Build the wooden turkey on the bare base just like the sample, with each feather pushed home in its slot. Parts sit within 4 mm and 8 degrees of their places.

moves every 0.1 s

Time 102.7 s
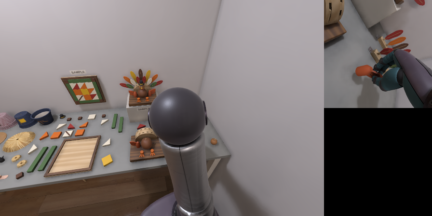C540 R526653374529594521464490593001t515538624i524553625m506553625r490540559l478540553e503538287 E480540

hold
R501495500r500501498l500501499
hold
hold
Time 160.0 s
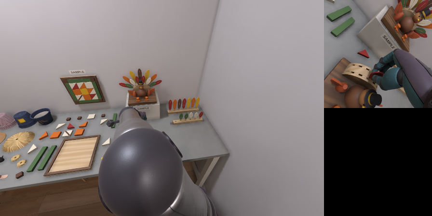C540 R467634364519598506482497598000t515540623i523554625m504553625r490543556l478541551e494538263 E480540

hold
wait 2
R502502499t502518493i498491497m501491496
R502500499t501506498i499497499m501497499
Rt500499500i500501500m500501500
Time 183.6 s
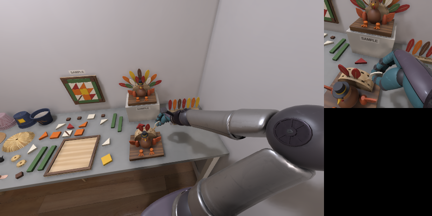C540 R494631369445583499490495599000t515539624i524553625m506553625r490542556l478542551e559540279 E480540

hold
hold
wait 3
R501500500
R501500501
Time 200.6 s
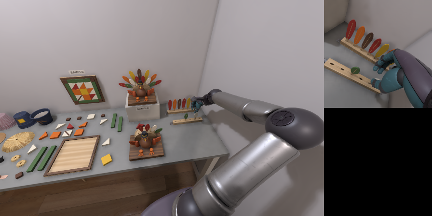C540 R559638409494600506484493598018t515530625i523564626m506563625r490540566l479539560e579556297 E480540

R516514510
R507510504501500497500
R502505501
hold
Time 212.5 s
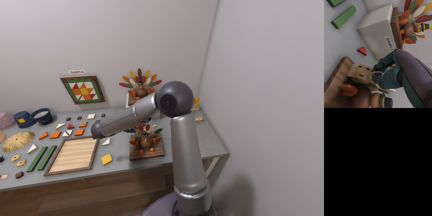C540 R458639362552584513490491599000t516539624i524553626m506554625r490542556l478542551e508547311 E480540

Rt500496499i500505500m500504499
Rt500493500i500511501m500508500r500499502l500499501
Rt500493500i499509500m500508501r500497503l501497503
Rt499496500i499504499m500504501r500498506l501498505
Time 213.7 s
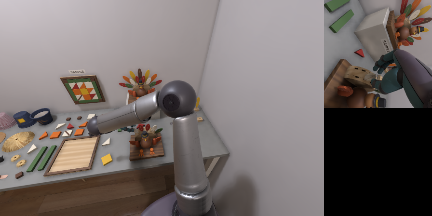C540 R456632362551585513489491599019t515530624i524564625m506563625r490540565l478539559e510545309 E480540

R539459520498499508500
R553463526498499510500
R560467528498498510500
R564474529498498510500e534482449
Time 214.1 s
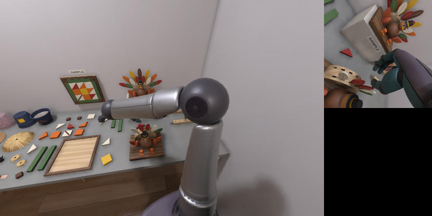C540 R469620369543590511489493599019t515530624i524564625m506564625r490540566l478539559e523537296 E480540

R566481530499498511500e526487453
R567488531499498511500
R568494532499498511500
R569497532499498510500
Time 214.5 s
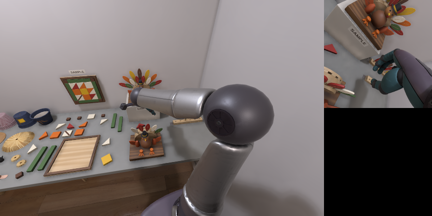C540 R489615379532594510487494599019t515530624i524564625m506564625r490540566l478539559e530534282 E480540

R569498532499498510500
R569499532499498511500
R569502532499498511500
R567510532499498511500e536508517
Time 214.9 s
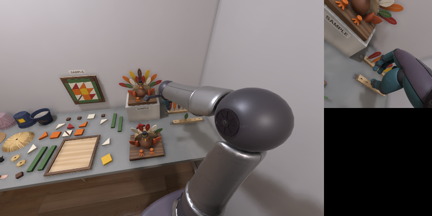C540 R511616390520598509486494599019t515530624i524564625m506564625r490540566l478539559e535534281 E480540

R565520530499498510500e546513524
R561530528499498510500
R558538526499498511500
R554542524500498510500
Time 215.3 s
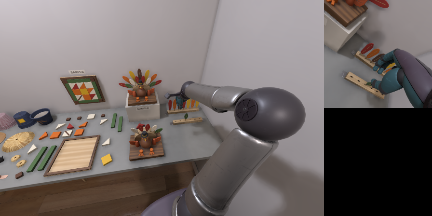C540 R532625402508599507484494599019t515530624i524564625m506564625r490540566l478539559e552540292 E480540

R549543522500499510500
R536540516500499507500
R522535509
R510524503
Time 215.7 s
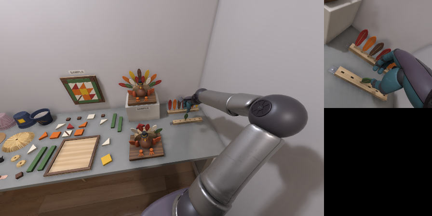C540 R544638408499600507483493598019t515530624i524564625m506564625r490540566l478539559e567549300 E480540

hold
hold
hold
hold
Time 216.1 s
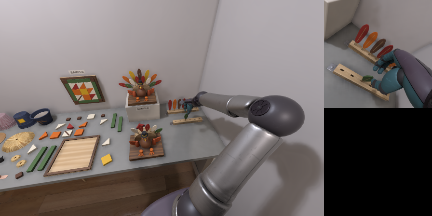C540 R545641408499600507483493598019t515530624i524564625m506564625r490540566l478539559e568550301 E480540

hold
hold
R499499499
R498499499
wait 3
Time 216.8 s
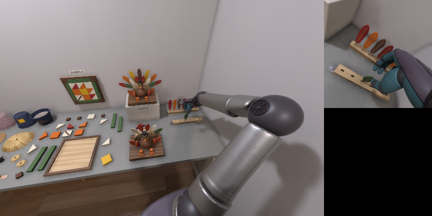C540 R545641408499600507483493598019t515530624i524564625m506564625r490540566l478539559e568550301 E480540

hold
R500504498
R500510497
R500518497
R500522497
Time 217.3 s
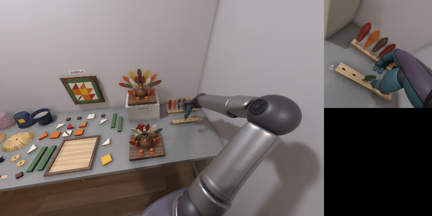C540 R545645408499600507483493598019t515530624i524564625m506564625r490540566l478539559e568551302 E480540

R500523498
R500520499
R500513499
hold
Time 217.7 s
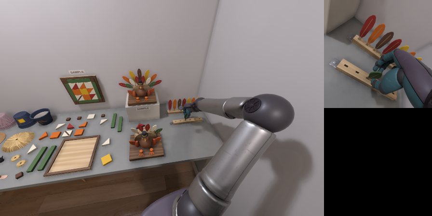C540 R545651407499600507483493598019t515530624i524564625m506564625r490540566l478539559e567552305 E480540

R500502499
hold
hold
Rt500504500i500495500m500495500
hold
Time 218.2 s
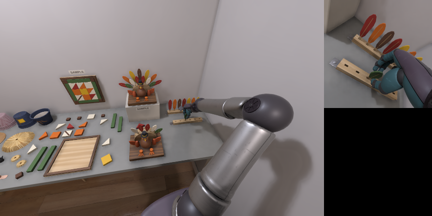C540 R545652408499600507483493598019t515530624i524564625m506563625r490540566l478539559e567552306 E480540

Rt500504500i500495500m500495500
Rt500503500i500495500m500495500
Rt500503500i500495500m500495500
Rt500503501i500495500m500495500
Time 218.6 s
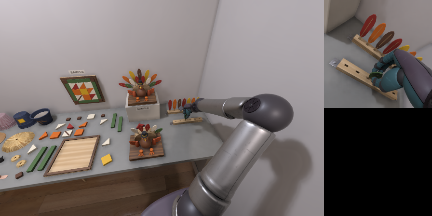C540 R545652408499600507483493598006t515535624i524556626m506556625r490540566l478539559e567552306 E480540

Rt500503501i500494500m500495500
Rt500504500i500498500m500500499
R500499498t500506499i500500499
R500495498t500507498i499495498m500496498
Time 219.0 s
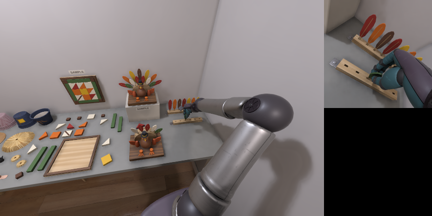C540 R545652407499600507483493598002t515538625i524554626m506555625r490540566l478539559e567552306 E480540

R500490499t501512496i498491497m500491497r500500498l501500498
R499485499t502516494i497487496m499489496r500500497
R499482499t502517493i497489496l501501497
R500480499i497491496m499492496r500500497e505498490
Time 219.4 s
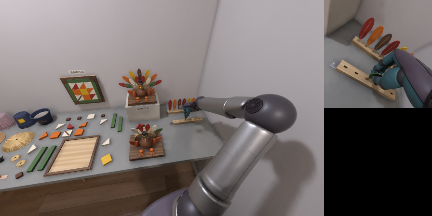C540 R545648407499600507483493598000t515538625i524551626m506552625r490540563l479539557e567551304 E480540

R500479499r500500497l500500498e505498490
R500484499r500500497l500500498e504499493
R500490499500500501500e502499496
Rr500501497l500501498e501500499
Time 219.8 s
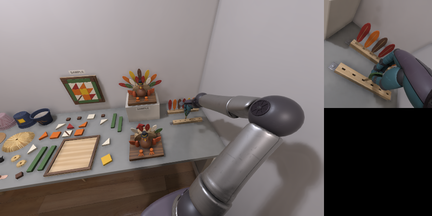C540 R545643407499600507483493598000t515538624i524552626m506552625r490540560l479540554e569551301 E480540

hold
hold
Rr499501498l500501498
R495497498500500498500
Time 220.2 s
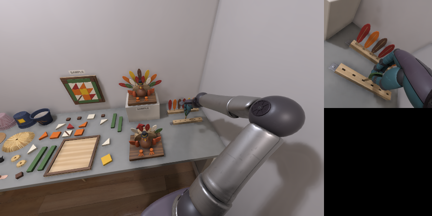C540 R545643407498600507483493598000t515538624i524552626m506552625r490541557l478541553e569551301 E480540

R485492495501500495500
R470485490501500490500r500502499
R454477485502501486500
R442472481502501482500
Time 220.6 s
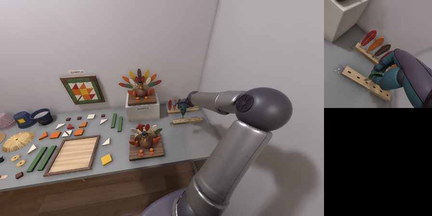C540 R535639405509599508483494598000t515538624i524552626m506552625r490543556l478542551e557545300 E480540

R436468479503501480500e425473479
R434468478503501480500
R434471478503501480500
R432477478504502479500
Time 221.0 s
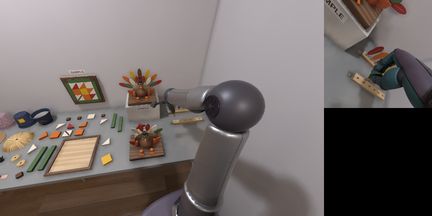C540 R514628396531595510483495598000t515538624i524552626m506552625r490543556l478542551e533536292 E480540

R430486478504502479500
R428493477504501479500
R427498477503501480500
R427500476503501480500e466515534
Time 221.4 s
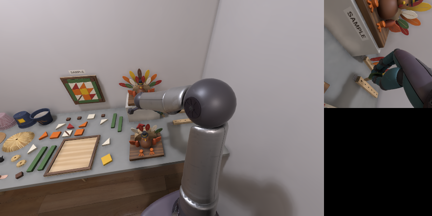C540 R492625389552585513483495598000t515538624i524552626m506552625r490543556l478542551e523537295 E480540

R427501476503501479500
R428502476503501479500
R428502476503501479500
R429503475503501480500
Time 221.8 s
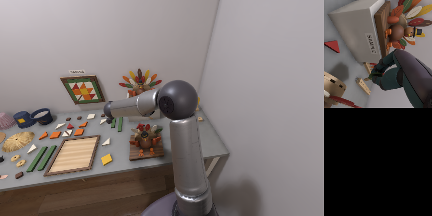C540 R469625382570570515483496598000t515538624i524552626m506552625r490543556l478542551e509544306 E480540

R430504474503501480500
R436510469503501483500e439536516
R445520461
R456529455501500494500
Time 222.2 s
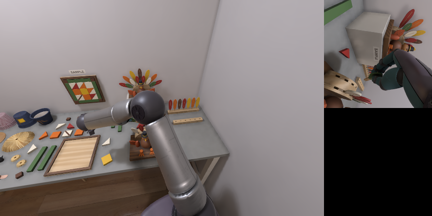C540 R449629371581557516483496599000t515538624i524552625m506552625r490543556l478542551e490554312 E480540

R463534452
R475533459
R491528473
R504520486
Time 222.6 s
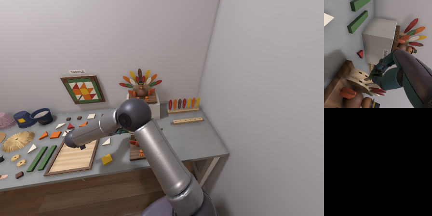C540 R442639360582555517483496598000t515538624i524552626m506552625r490543556l478542551e480560311 E480540

hold
R505505498
hold
Rt503518493i498492497
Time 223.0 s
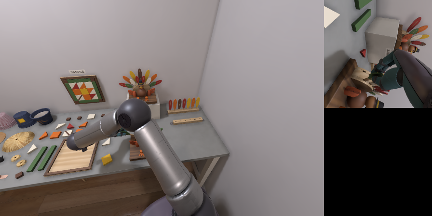C540 R443641359582556516483496598000t515538624i524552626m506552625r490543556l478542551e479561311 E480540

hold
hold
hold
R502499500
R503499500
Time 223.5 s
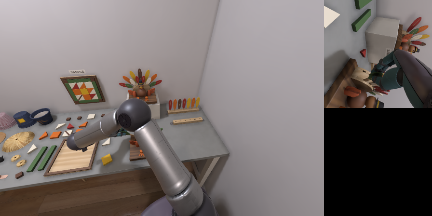C540 R443641359581556516483496598000t515538624i524552626m506552625r490543556l478542551e479561311 E480540

hold
hold
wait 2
R501500499500499501500
R502501499500497501500
